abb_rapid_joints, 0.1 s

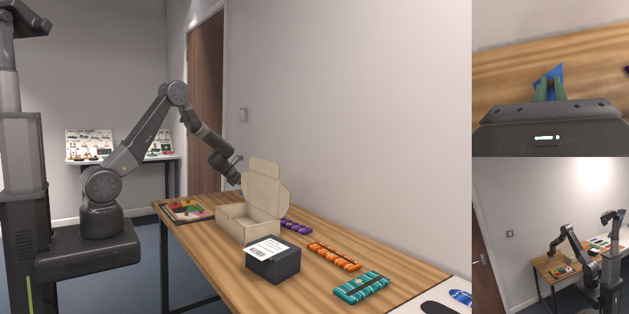R joints -10 48 77 120 -19 70, 728 84 876, 72 -16 -67, -17 -98 4, 14. Torso joints 414. Base. Camera 22 -1052 1250, 48 86 -16, 88 -48 2
MoveAbsJ [-9.6,47.6,77.3,120.2,-18.5,70.3], vmax, fine, tool0;
g_MoveTo 14.3;
Set_torso [413.7];
Set_base [0.0,0.0,0.0];

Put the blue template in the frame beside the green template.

MoveAbsJ [-8.4,43.0,85.9,115.1,-9.4,65.6], vmax, fine, tool0;
g_MoveTo 0.3;
Set_base [0.0,0.1,0.0];
